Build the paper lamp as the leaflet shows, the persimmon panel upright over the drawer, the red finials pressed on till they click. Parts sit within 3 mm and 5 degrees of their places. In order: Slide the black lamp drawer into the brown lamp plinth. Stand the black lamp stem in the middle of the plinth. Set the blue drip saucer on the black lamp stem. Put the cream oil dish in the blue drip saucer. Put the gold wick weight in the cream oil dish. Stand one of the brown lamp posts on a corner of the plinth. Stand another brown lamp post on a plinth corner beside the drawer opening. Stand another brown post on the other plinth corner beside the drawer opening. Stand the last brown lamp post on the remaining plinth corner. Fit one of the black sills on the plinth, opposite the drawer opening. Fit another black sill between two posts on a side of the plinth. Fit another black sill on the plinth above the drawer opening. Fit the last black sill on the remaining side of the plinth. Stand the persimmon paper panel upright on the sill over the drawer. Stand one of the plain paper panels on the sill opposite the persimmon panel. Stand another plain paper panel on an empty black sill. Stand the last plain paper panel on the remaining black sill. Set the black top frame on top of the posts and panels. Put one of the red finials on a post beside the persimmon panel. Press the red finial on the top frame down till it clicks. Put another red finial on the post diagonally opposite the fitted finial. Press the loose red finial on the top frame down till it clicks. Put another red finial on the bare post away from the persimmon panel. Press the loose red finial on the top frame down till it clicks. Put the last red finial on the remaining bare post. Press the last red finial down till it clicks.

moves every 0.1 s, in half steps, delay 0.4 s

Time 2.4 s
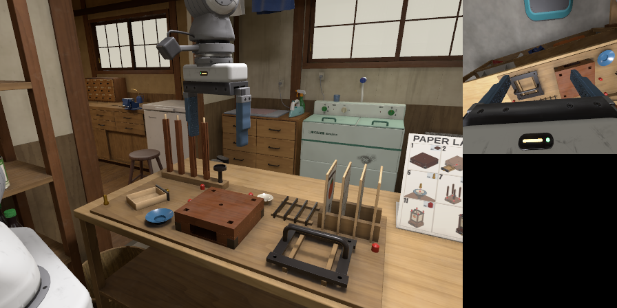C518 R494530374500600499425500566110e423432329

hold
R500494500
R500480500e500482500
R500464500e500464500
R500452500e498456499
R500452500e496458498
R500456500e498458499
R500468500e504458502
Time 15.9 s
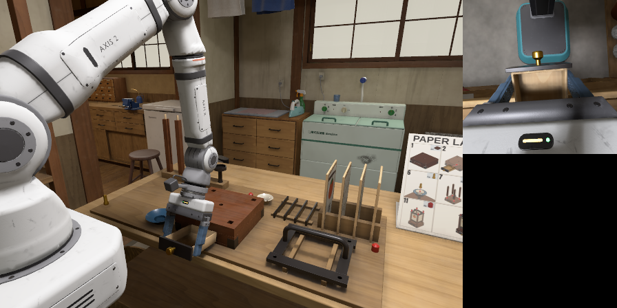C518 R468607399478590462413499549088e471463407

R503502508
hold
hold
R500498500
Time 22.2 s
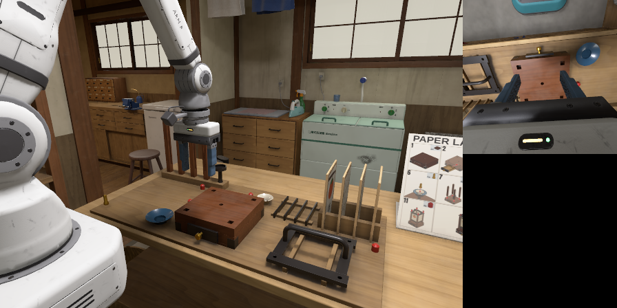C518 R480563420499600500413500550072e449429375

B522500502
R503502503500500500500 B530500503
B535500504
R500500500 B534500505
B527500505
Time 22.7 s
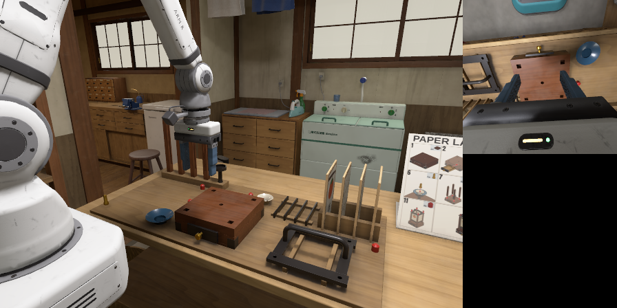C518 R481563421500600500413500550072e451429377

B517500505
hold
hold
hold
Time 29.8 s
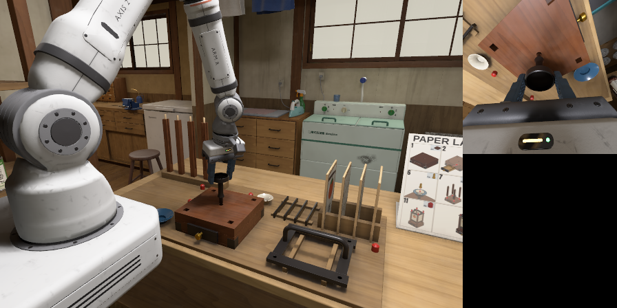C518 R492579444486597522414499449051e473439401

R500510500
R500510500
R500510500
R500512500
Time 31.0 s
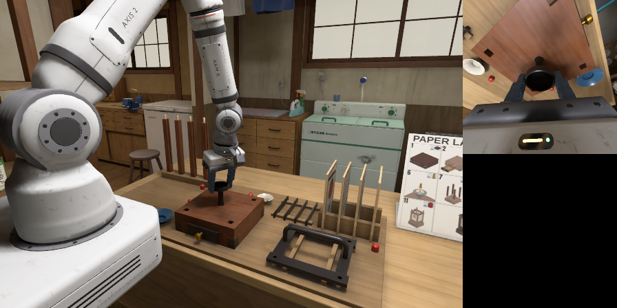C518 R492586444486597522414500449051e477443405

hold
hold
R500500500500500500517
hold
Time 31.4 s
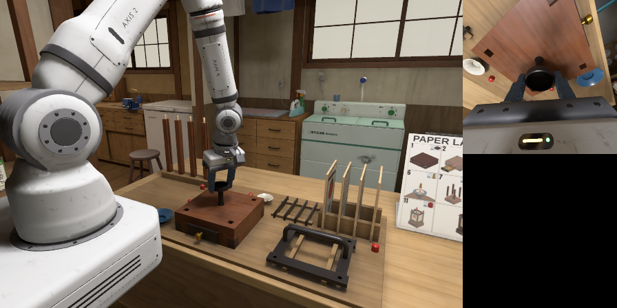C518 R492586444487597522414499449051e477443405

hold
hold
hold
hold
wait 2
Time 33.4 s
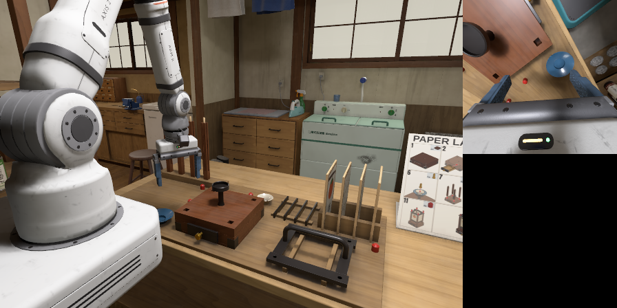C518 R459582446498600505412500453110e450437411

R493530501
R498510499
hold
hold
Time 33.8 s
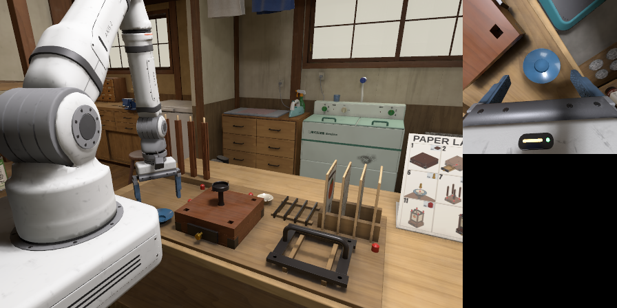C518 R444599447500600500411500454110e442449427

hold
R502518501
R503536499
R503544499
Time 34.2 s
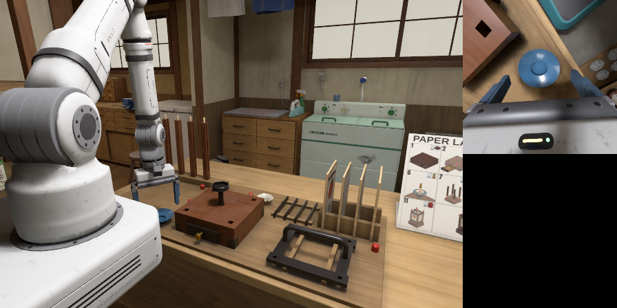C518 R443603447500600500411500454110e441453430

R502536501
R502520501
R500506500
hold
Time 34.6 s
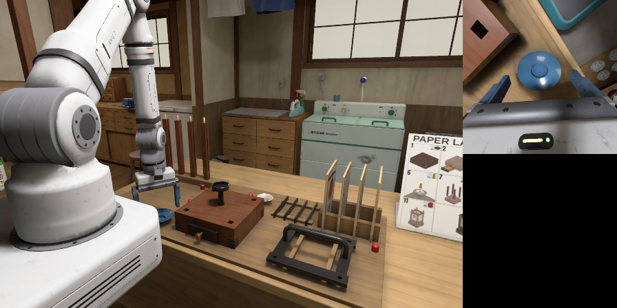C518 R444607447500600500411500454110e442456433

hold
R500500500500500500460
R500500500500500500460
R500500500500500500460
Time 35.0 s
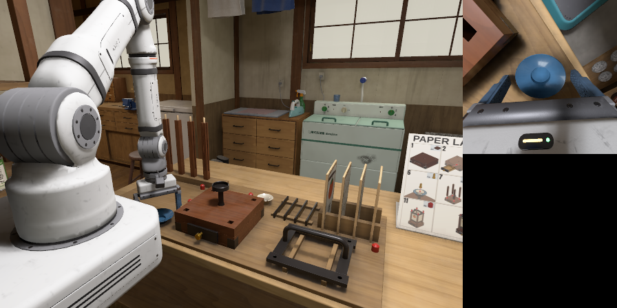C518 R444612447500600500411500454110e443461436

R500500500500500500460
R500500500500500500460
R501500498500500500460
R500500500500500500490
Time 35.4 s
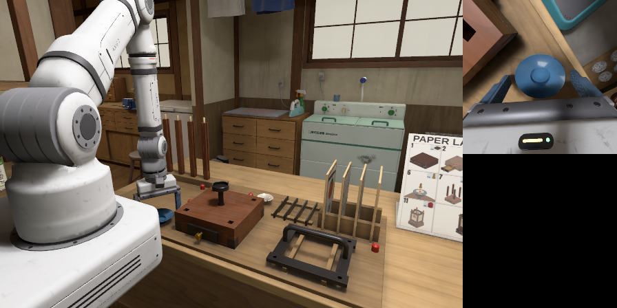C518 R444612447500600500411500454104e442461436

R500500500500500500490
R500500500500500500490
hold
hold
hold
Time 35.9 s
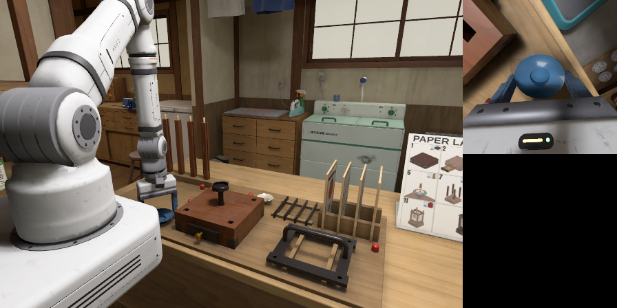C518 R444612447500600500411500454086e443461436

hold
R503466499
R509428500
R529398499
R553388499
R580392498
R596400496
R606412496
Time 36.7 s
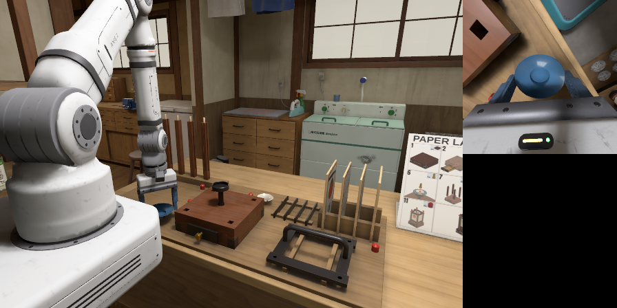C518 R445605447500600500411500454086e443454431

R614424493
R622456490
R622488490
R594522491
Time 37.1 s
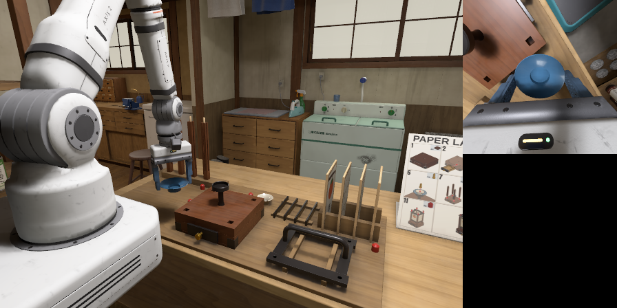C518 R460582446499600500411500454086e450437412

R559538495
R525530498
R509512500
hold
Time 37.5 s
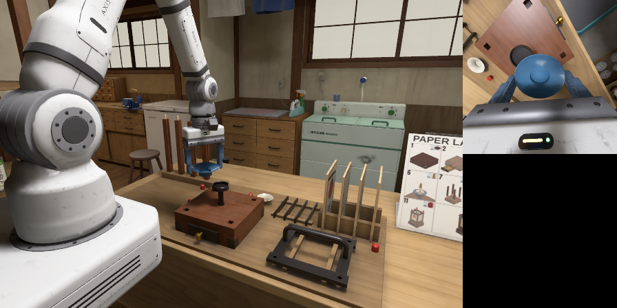C518 R484572444499600500411499454086e461434402

hold
hold
R500514500
R501526498
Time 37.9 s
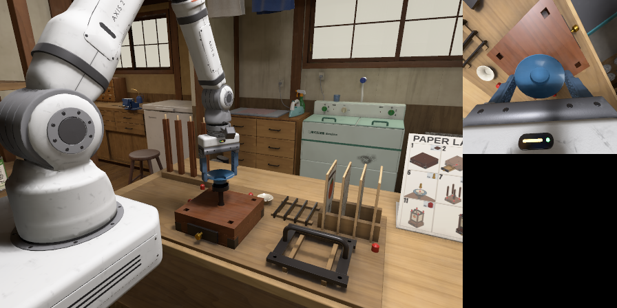C518 R492577443500600500411500454086e467438405

R503524499
R503512499
R500504500
R498502499
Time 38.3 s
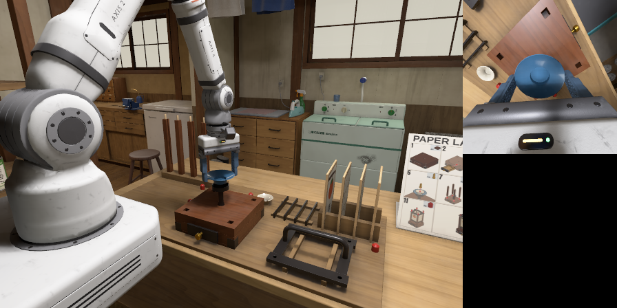C518 R492578443500600500411500454086e467438405

hold
hold
R500500500
hold
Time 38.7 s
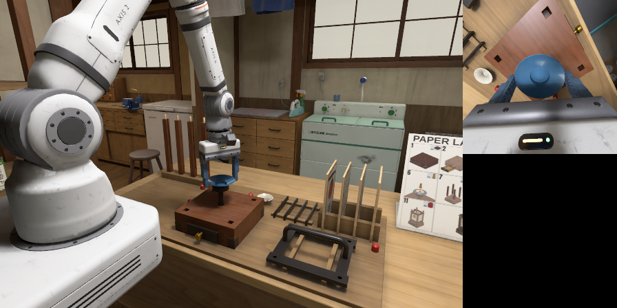C518 R493581443500600500411500455086e469440407

hold
hold
R500500500500500500520
hold
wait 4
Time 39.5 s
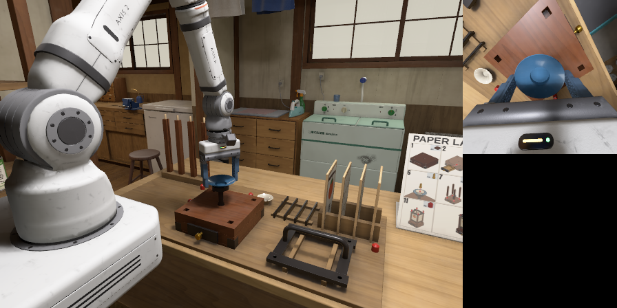C518 R493581443500600500411500454086e469440407

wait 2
R500472500
R502444501
R518430514
R538438532500500500474
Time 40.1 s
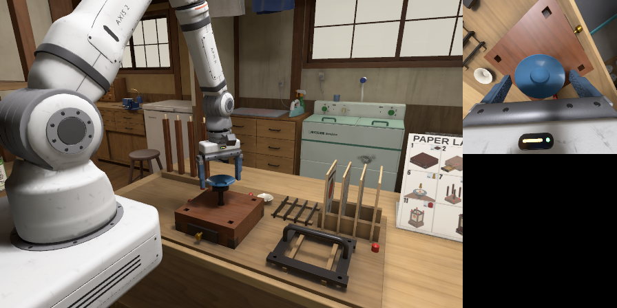C518 R493581443500600500411500454106e469441407

R566466555
R583496569
R588528573
R584554572
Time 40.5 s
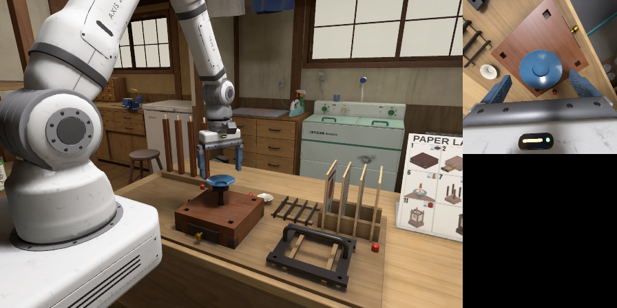C518 R494572444500600500411500454106e465436402

R576572566
R568582560
R558592552
R547594542
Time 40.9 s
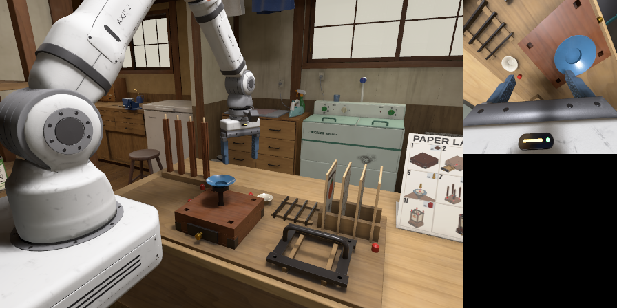C518 R510570458499600500411499454087e473443408

R532582527
R516562513
R505534504
hold
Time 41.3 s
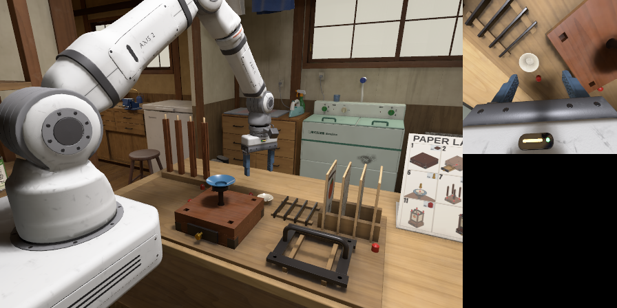C518 R525587471499600499411499454080e485462420

hold
hold
R500500500
hold
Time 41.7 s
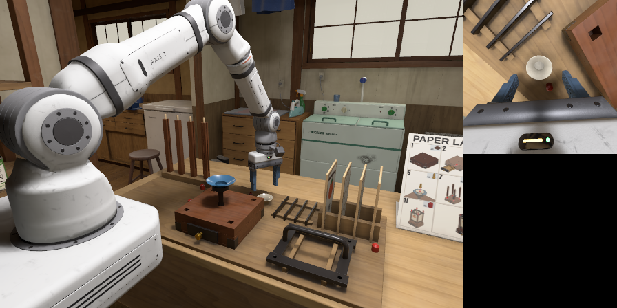C518 R530600474499600500411499455080e490474425

R500504500
R500520500
R500536500
R502542501
R503536499
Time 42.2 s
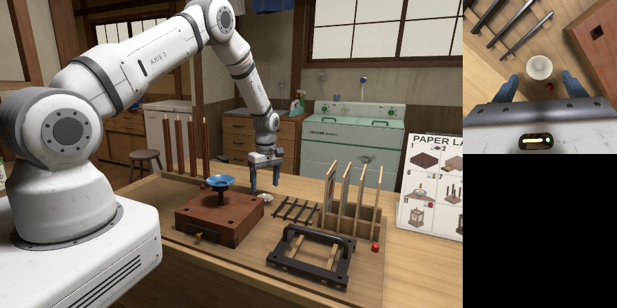C518 R530600475500600500411500455080e490474425

R501522498
hold
hold
hold
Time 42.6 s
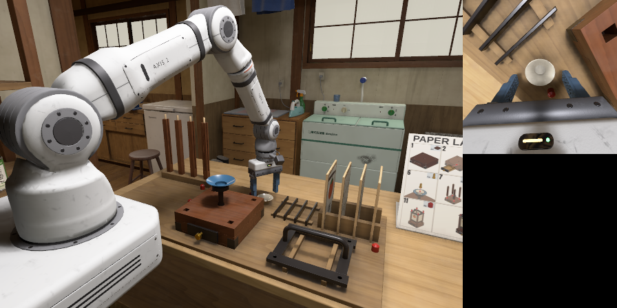C518 R530608475500600500411500454080e491478427

R498498499500500500460
R498498499500500500460
R500500500500500500460
R500500500500500500460
R500500500500500500460
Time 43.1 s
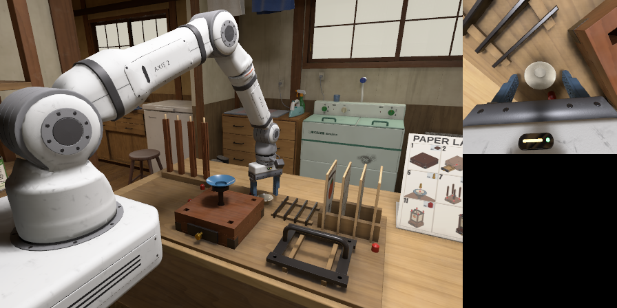C518 R530609475500600500411500455080e492480427

R500498500500500500490
R500500500500500500490
R501500498500500500490
R501500498500500500490
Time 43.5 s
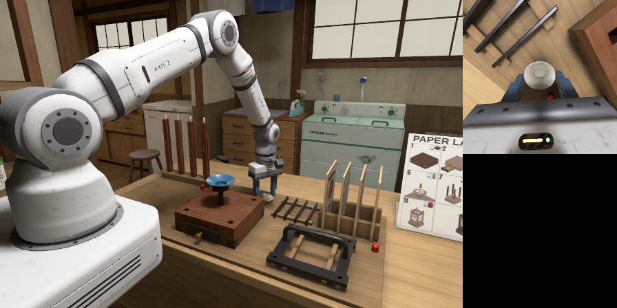C518 R530609475500600500411500455057e492480427

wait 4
R498472499
R493440495
R480412485
R466402472
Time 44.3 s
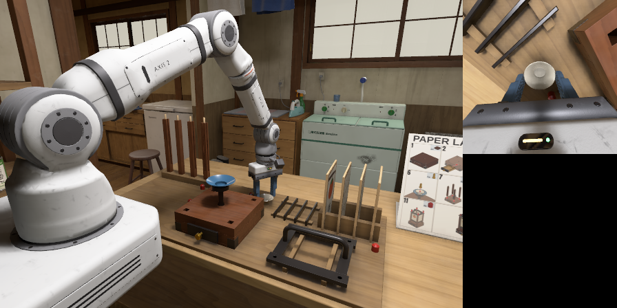C518 R530609474500600500411500455057e492480427

R454400460
R446402453
R439408449
R434414445
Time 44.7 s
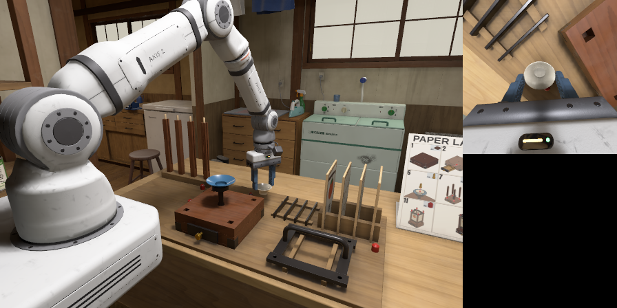C518 R527596472500600500411500455057e489471424

R428424440
R421436435
R418468432
R422498433
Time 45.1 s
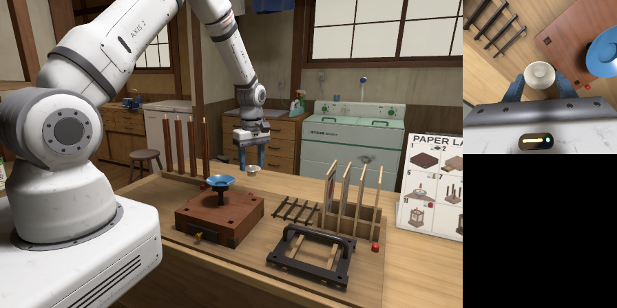C518 R515576462500600501411501455057e479451414

R444524449
R467534470
R486526487
hold
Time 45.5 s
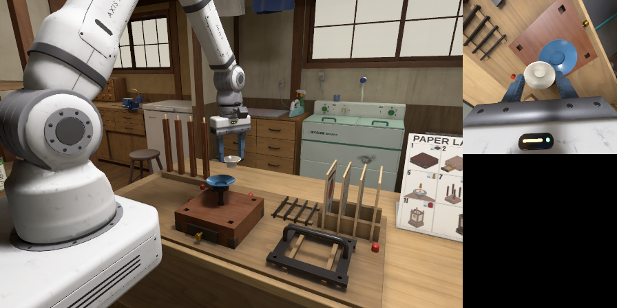C518 R499565449500600500411500454057e466436401

hold
hold
hold
R501518503
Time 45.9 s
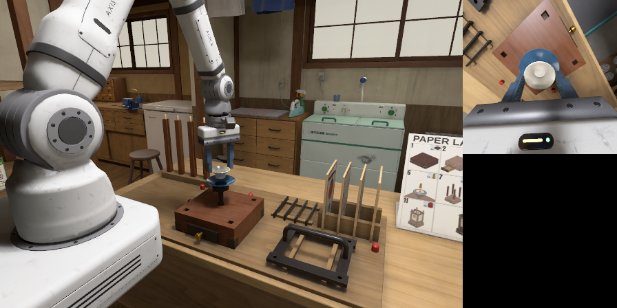C518 R492571443500600500411500455057e464434401

R501534503
R501534503
R499522502
R498512499
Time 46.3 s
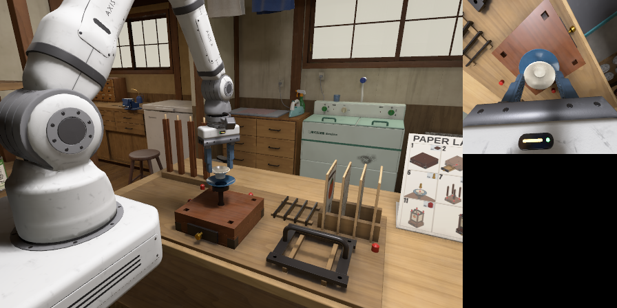C518 R492571443500600500411500455057e464434401

R500508500
hold
hold
hold
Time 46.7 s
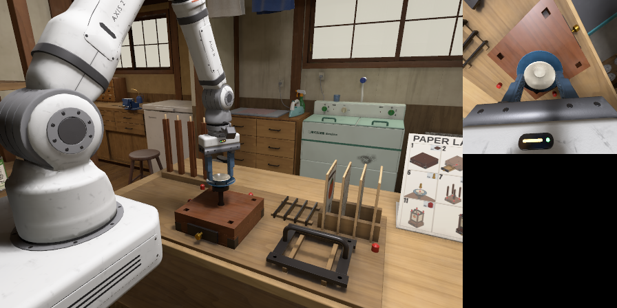C518 R492577444500600500411500455057e467438405

R501502498500500500512
hold
hold
hold
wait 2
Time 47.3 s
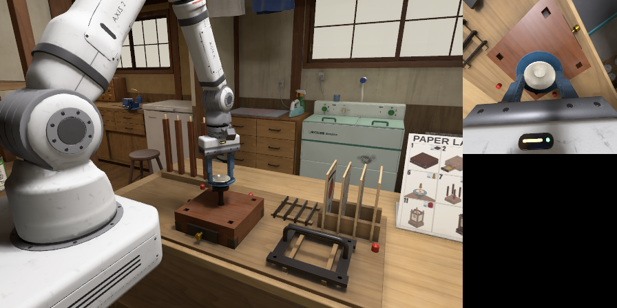C518 R493578444500600500411500454057e467439405

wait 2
R497468501
R493436501
R465424506
R429434513500500500477
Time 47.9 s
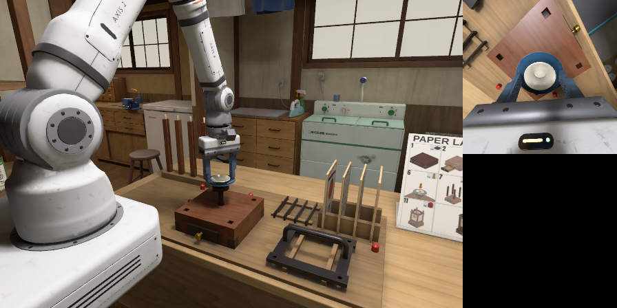C518 R493578443500600500411500455069e467439406

R397458525
R378484534
R370508539
R370522544
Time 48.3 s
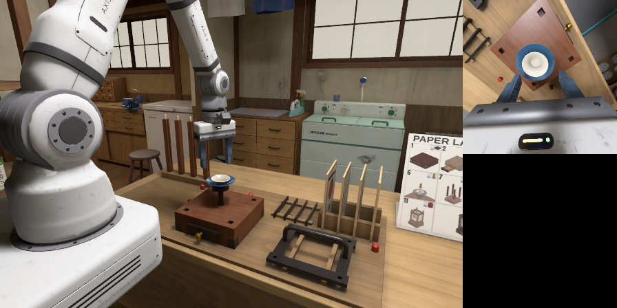C518 R488566444500600500411500455069e461433399

R372532544
R373540545501500503500
R375546546
R376552544
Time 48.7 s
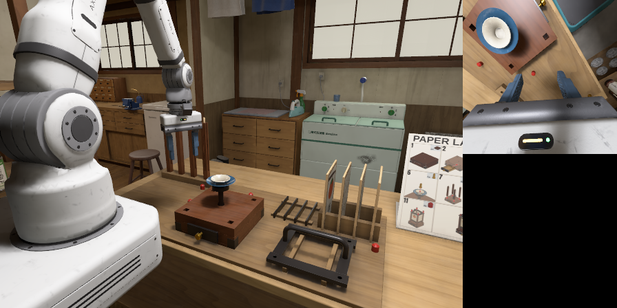C518 R462563452501600500411501455058e448429399

R378556540
R378562539
R381566538
R383568538
